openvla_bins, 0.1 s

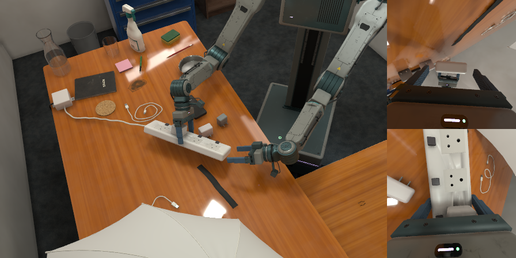R -30 36 1484, 10 97 24, -42 26 -87, 95. L 166 100 1410, -89 6 46, -42 31 -86, 110. Camera 1282, -9 -60 -79

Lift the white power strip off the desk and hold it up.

126 128 128 125 126 128 196 128 128 128 128 128 128 255
